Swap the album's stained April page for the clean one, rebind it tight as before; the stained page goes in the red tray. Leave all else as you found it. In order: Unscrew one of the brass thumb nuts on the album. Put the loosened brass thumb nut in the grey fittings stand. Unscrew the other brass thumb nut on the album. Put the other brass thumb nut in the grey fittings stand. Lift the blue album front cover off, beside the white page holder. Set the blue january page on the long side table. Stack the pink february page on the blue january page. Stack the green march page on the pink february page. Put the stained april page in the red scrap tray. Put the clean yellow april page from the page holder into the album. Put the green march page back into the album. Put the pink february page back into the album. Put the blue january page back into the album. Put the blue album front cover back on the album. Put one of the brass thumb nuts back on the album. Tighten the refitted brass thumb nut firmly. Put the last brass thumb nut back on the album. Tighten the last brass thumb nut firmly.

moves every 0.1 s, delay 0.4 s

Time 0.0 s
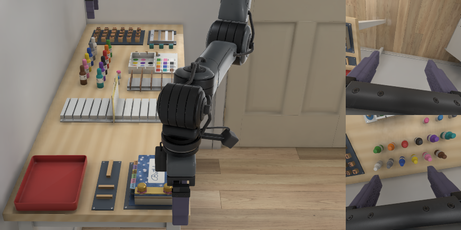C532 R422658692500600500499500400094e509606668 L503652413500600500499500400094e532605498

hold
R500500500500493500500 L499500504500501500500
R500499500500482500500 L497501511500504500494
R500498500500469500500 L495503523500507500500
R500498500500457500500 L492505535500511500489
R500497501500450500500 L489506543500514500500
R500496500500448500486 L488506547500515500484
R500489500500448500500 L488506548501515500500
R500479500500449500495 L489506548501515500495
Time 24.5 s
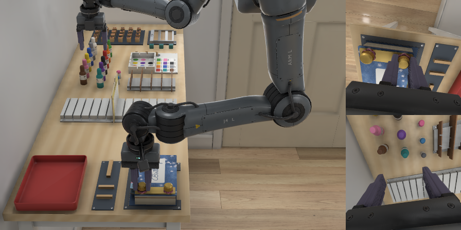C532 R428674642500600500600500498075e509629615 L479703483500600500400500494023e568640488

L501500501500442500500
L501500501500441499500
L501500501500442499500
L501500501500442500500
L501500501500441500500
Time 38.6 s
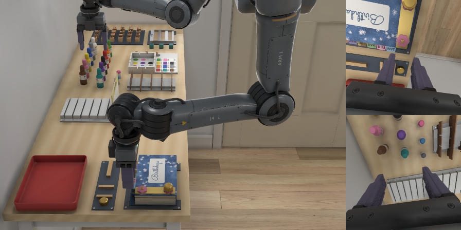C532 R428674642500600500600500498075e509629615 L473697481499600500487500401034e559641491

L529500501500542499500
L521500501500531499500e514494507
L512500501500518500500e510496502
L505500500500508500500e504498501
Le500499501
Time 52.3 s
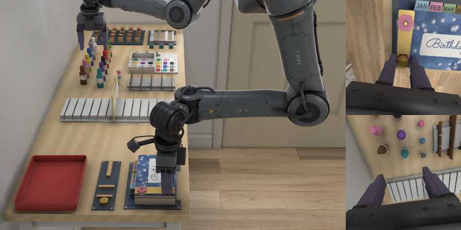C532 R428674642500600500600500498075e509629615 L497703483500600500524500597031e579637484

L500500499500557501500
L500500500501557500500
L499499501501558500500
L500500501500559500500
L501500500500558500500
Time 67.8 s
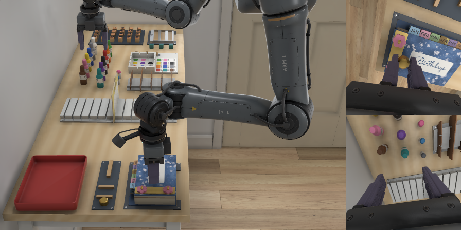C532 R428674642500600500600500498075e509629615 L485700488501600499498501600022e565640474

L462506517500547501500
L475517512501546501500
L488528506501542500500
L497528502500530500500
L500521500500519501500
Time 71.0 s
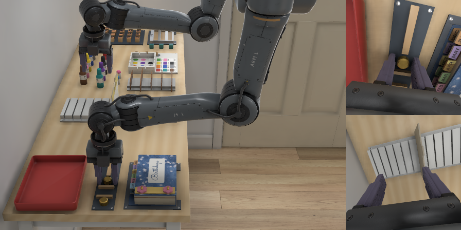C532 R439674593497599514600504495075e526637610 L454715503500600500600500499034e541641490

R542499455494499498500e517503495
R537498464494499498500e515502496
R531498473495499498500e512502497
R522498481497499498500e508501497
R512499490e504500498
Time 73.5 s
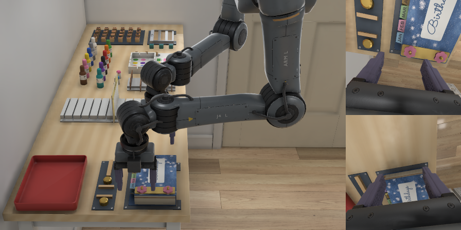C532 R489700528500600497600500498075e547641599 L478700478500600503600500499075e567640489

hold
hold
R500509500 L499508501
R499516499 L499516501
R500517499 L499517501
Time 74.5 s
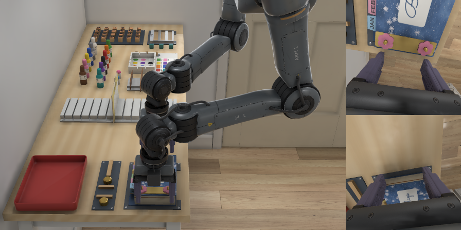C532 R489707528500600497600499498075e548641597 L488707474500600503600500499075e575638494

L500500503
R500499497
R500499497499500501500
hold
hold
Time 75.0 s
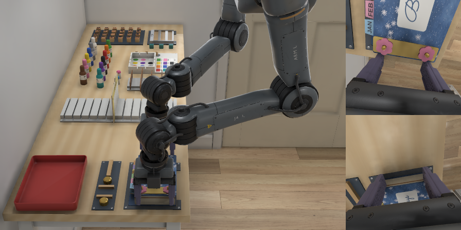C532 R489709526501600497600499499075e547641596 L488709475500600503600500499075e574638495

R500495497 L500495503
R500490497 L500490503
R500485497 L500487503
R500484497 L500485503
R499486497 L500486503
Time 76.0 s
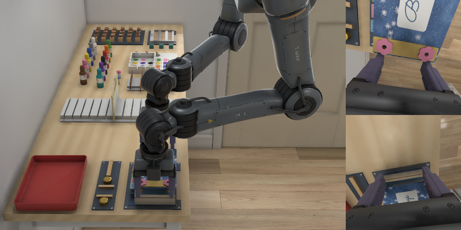C532 R489703526500600497600500499075e546641597 L488702475500600503600500499075e576638492

R499498499 L500500505
R499498502 L500500508
R500499505 L500500511
R500499509 L501500515
R500499515 L500500521
R500499522 L500500528
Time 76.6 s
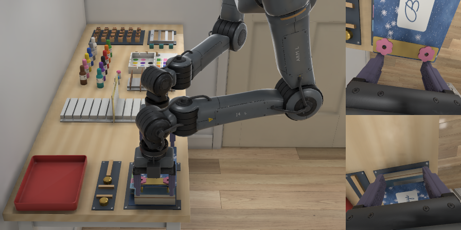C532 R489701527500600497600500499075e546641598 L488701476500600503600500499075e576638492

R501499530 L500500536
R501499536 L501500541
R501499539 L501500545
R500499540 L500499546
R500500541 L500499547
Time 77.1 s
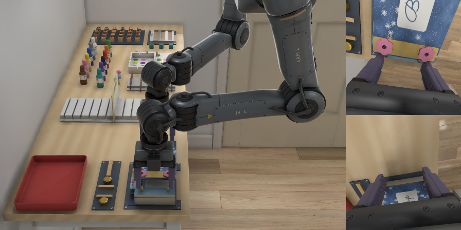C532 R489701535500600497600500499075e550642603 L488701484500600503600500499076e578637488

R500500541 L500499547
R501499541 L501499547e484504496
R501499541 L501499547e482504500
R500499541 L500499547501500500500e479504504
R500499541 L500499547
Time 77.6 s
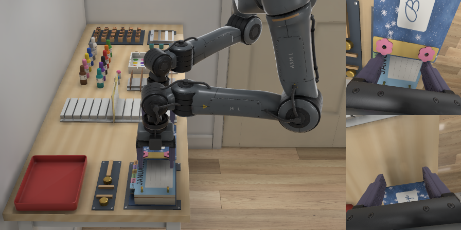C532 R489701557500600497600500499075e562641613 L488701506500600503600500499076e574638479

R500500541 L500499547
R501500541 L501499547
R501500541 L500498547
R500500541 L500498547
R501500541 L500499547
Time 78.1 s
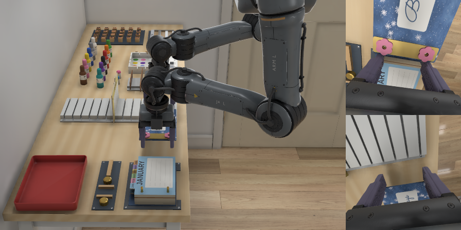C532 R490701581500600496600500499075e575639614 L489701530500600502600500499076e562641478

R501499540 L501499546
R501500537 L501498543
R500502532 L500500538
R500507523 L500505529
R500512515 L501511521
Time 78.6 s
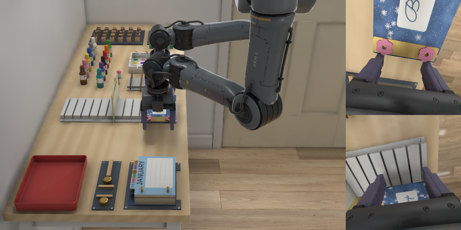C532 R490701605500600497600500499076e580637605 L489702554500600502600500499076e550642488

R500517507 L501516513
R500520501 L500518507
R500518498 L500516504
R500513497 L500512503
R499509498 L500508504
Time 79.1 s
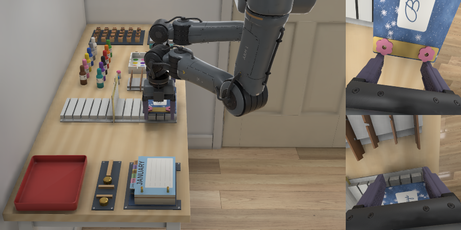C532 R490704621500600497600500499076e577638598 L490705571500600502600500499075e544640500

R500506498 L500505503
R500503497 L500502503
hold
L500500503
hold
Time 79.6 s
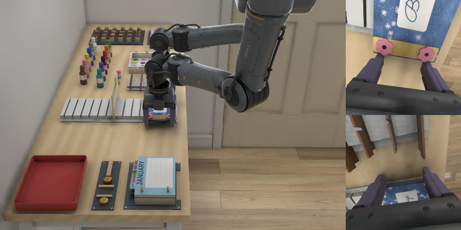C532 R490712623500600497600500499075e575638600 L489713572500600503600500499075e546640504

hold
R500500500 L500499500
R500498503 L500498497
R500491504 L500491495
R499482503 L500482496
R500475502 L500475498
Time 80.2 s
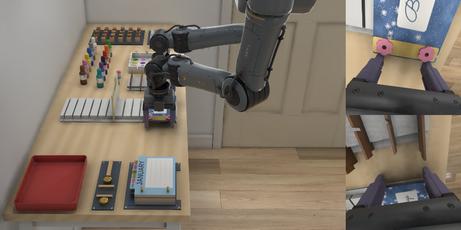C532 R490713623500600497600500499075e575638600 L490713572500600503600500499075e546640504

R500471502 L500471499
R500474501e503499501 L500474499
R500480500e503500503 L500480500
R501489500e501500501 L500489500
hold
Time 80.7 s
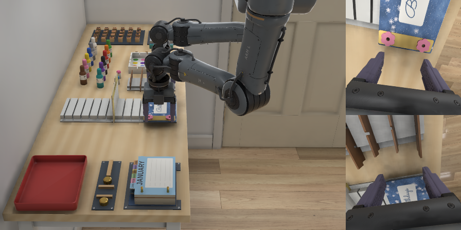C532 R490704624500600496600500499075e575638597 L490704570500600504600500499075e546640500

R500500500 L500500500
hold
hold
hold
B501497500
B502488500
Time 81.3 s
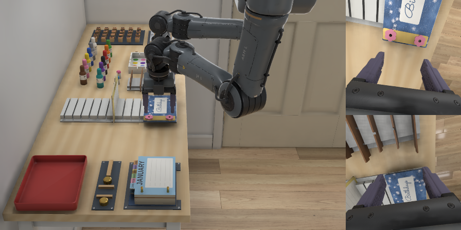C532 R490697624500600496600500499075e576638597 L490697570500600504600500499075e543641497

B504477500
B507465500
B509455500
R499499502 B510448499
B511443499
B511439500
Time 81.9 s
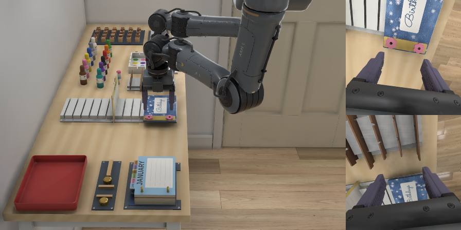C532 R489697631500600496600500499075e576638602 L489697577500600504600500499075e542641503

B512438500
B511441500
B510445500
B509452499
B508460499
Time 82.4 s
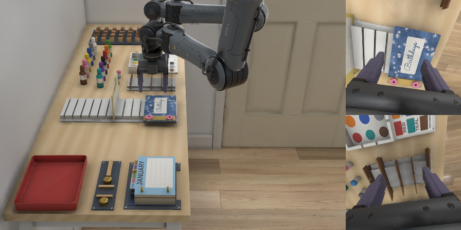C532 R484697662500600496600500499075e570638632 L483697608500600504600500499075e537641532

B506471500
B503483500
hold
hold
hold
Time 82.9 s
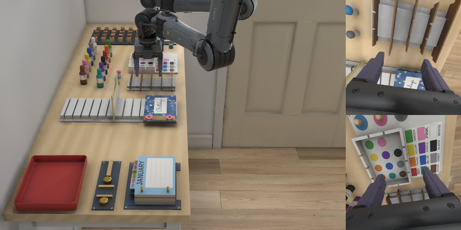C532 R479697690500600496600500498075e565638661 L478697636500600504600500499075e532641561

hold
hold
hold
L500500499
L500500493500502500500
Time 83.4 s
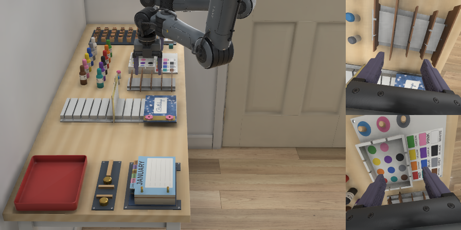C532 R479697692500600496600500498075e565638665 L478697638500600504600500499075e531641565

L499500484500505500500
L499500470500509500500
L498501457500512500500
L498501447500516500500
L497501442499518501500
L497501441499518501500
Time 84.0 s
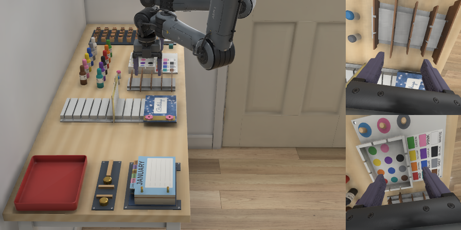C532 R479697692500600496600500498075e565638665 L478697635500600504600500495075e532641563

L497501441499517500500
L497501441500517500500
L497501441500518500500
L498501441499518500500
L497500441499518501500
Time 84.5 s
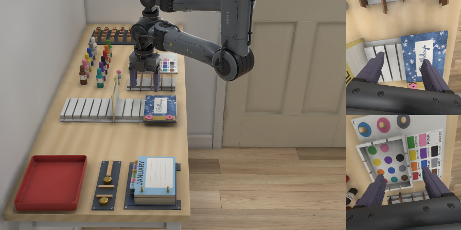C532 R479697692500600496600500498075e565638665 L476697606500600503594501465075e545641547

L497500440499518501500
L497501440499518500500
L496501441499518500500
L496501441499518501500
L496500441499518501500
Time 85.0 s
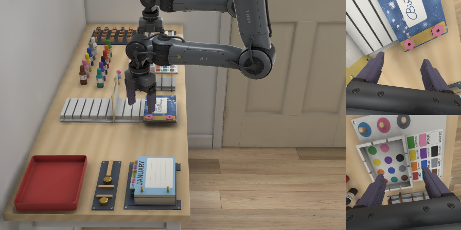C532 R479697692500600496600500498075e565638665 L475697573501600503577501436075e562638548

L496500441499518500500
L496500441500518500500
L495500441500518500500
L495501442499517500500
L495501443499517501495
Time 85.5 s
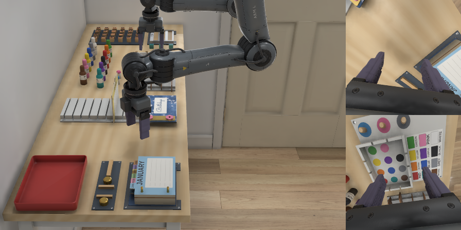C532 R479697692500600496600500498075e565638665 L473698539500600501550501413075e561639561

L497502451499515501500
L497503462499512500475
L498506473499509500500
L499508480500507500474
L500509485500505500500
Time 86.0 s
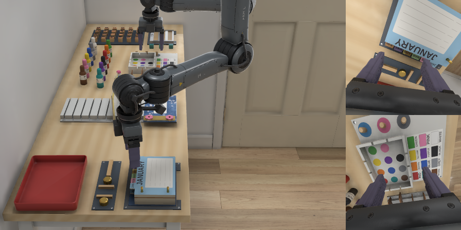C532 R479697692500600496600500498075e565638665 L471698506501600501518501402075e543641560

L499508487500504501500
L500506492500503500500
hold
hold
hold
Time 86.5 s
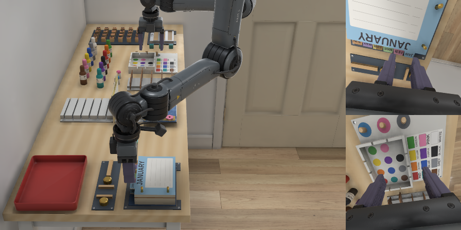C532 R479697692500600496600500498075e565638665 L471702491500600501501501400033e536642552

L499504501
L499509501
L500511501
L500509501
L500505500
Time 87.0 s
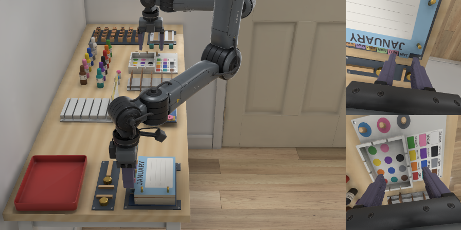C532 R479697692500600496600500498075e565638665 L471703489500600501499501400033e535642550

L500501499499500501500
L500500500
L500500501500500500467
hold
hold
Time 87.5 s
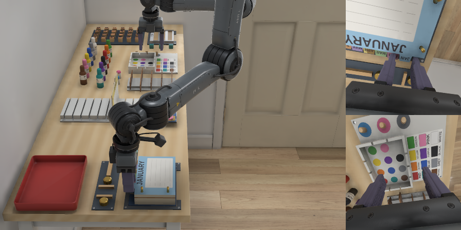C532 R479697692500600496600500498075e565638665 L470708489501600501499501400033e536642549

hold
hold
L500500500
hold
hold
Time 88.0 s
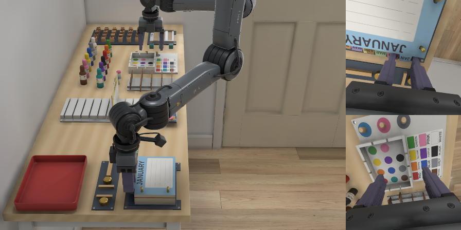C532 R479697692500600496600500498075e565638665 L470708490500600500499500400033e536642549

L500495500
L500488500
L500484500
L500485500
L500491500
hold
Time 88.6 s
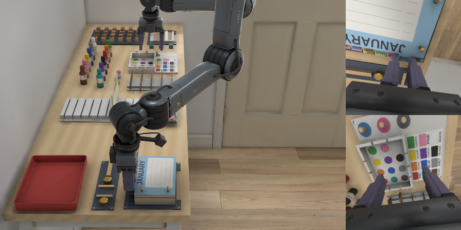C532 R479697692500600496600500498075e565638665 L470707489500600500499500400021e536642549

hold
hold
L500500500
L500500502
L499500512
L498500524
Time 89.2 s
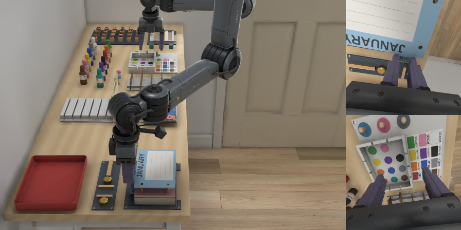C532 R479697692500600496600500498075e565638665 L470701489500600500499500400021e535642551

L497500538
L496500548
L495500553
L495500553
L495500553
L495502552501499500500
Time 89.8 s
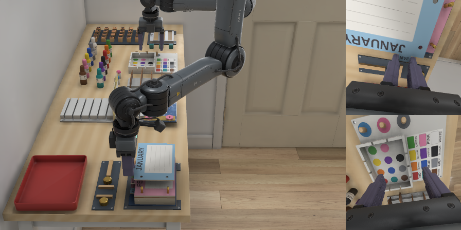C532 R479697692500600496600500498075e565638665 L470701499500600500499500400021e540642555

L495508545
L496517536
L499528520
L500533507500500500500
L500526501
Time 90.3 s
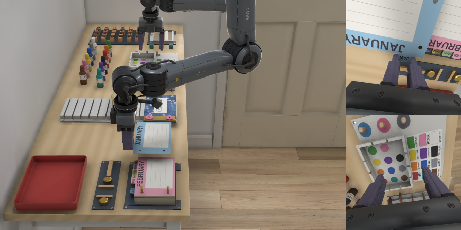C532 R479697692500600496600500498075e565638665 L467701529500600500499500400021e552641559

L499515499500500500512
L499507500
L500502500
hold
hold
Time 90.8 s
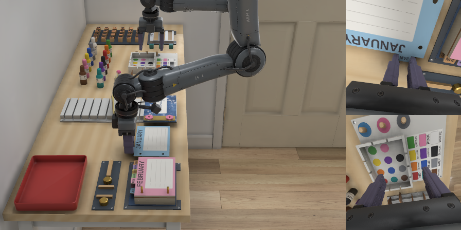C532 R479697692500600496600500498075e565638665 L466715539500600500500500400021e553641554

hold
L500487500
L500473499
L501470493
L502474484
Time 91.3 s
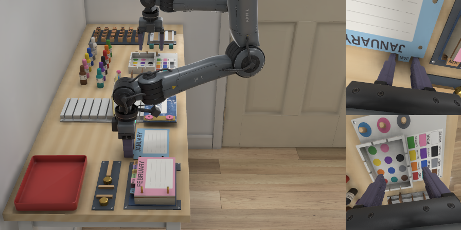C532 R479697692500600496600500498075e565638665 L466717539500600500500500400033e553641553

L503485470
L504495457
L505499451500501500500
L505500449
L505500449
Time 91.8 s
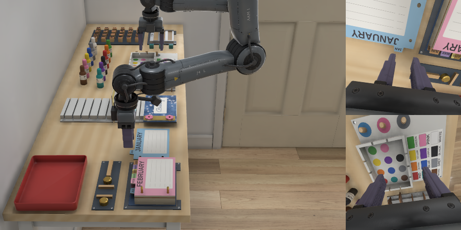C532 R479697692500600496600500498075e565638665 L467704534500600500500500400033e554640557

L505500450
L504500458
L503500468
L502500483
hold
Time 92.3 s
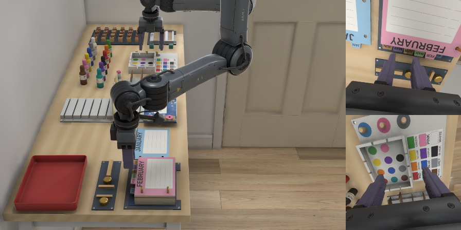C532 R479697692500600496600500498075e565638665 L469703507500600500499500400033e544641558

hold
hold
L500505500
L500511500
L500512501
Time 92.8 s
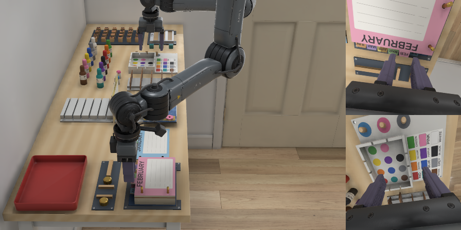C532 R479697692500600496600500498075e565638665 L470704495500600500499500400033e538642553

L500510501
hold
hold
L500500500500501501467
hold
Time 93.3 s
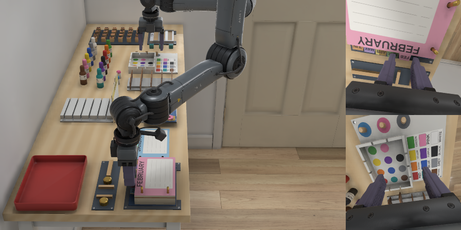C532 R479697692500600496600500498075e565638665 L470708495500600500499500400033e539642552

L500500500500500500500
hold
hold
hold
hold
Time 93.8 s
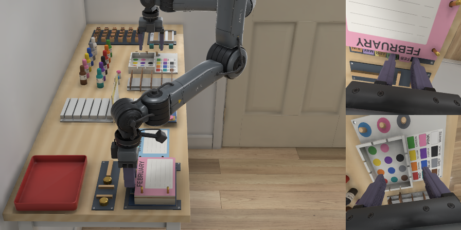C532 R479697692500600496600500498075e565638665 L471709495500600500498500400026e539642552

hold
L500494500
L500487500
L499483500
L500483500
L500490500
L500497500
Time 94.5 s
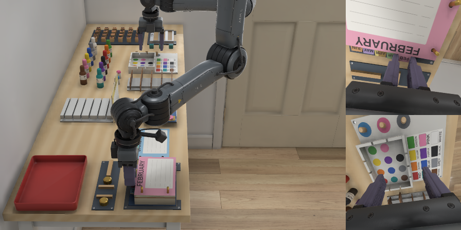C532 R479697692500600496600500498075e565638665 L471708495500600500498500400021e539642552

hold
hold
hold
L499500511
L498500525
L497501539
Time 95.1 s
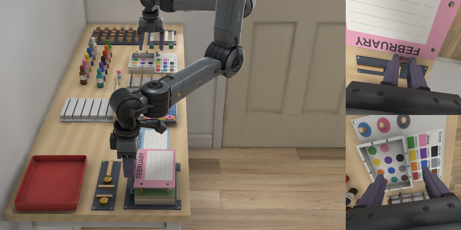C532 R479697692500600496600500498075e565638665 L470701495500600500498500400021e538642554

L496500548
L496500552
L495500553500499500500
L495500552
L495501551
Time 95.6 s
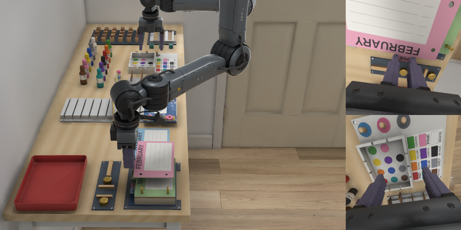C532 R479697692500600496600500498075e565638665 L469701508500600500498500400021e542642558

L496507545
L497515537
L498526521
L499532508
L499526501
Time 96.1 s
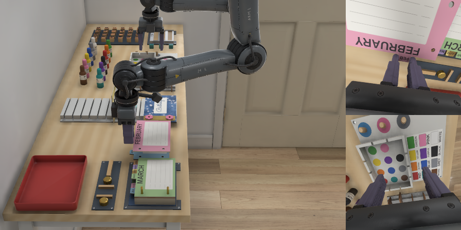C532 R479697692500600496600500498075e565638665 L467702537500600499499499400021e554640558

L500515500500500500512
L500506499
hold
hold
hold
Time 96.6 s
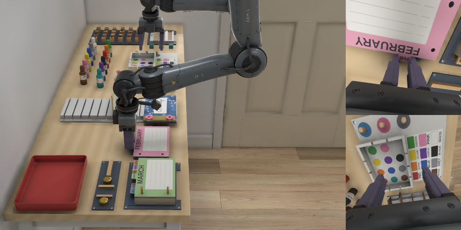C532 R479697692500600496600500498075e565638665 L466715545500600500499500400021e554640553

hold
hold
hold
L500487500
L500474499
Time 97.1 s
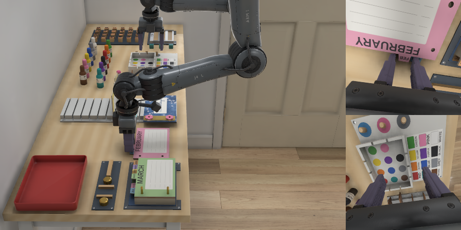C532 R479697692500600496600500498075e565638665 L466716545500600499499499400033e554640552

L501473492
L502478484501500500500
L503487469
L504496457
L505500450
L505500449
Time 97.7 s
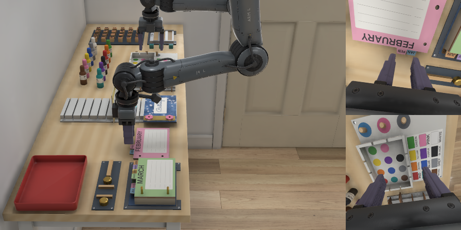C532 R479697692500600496600500498075e565638665 L466706543500600500499500400033e555640555

L505500449499501500500
L505500450
L504500458
L503501470
L502501484
